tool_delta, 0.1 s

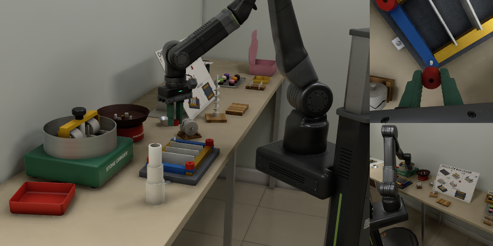R -25 532 1576, 0 100 0, -73 0 -68, 24. Base. Camera 639, 0 32 95, 100 -1 0

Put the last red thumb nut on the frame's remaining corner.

R499500516500500500477 B500500500
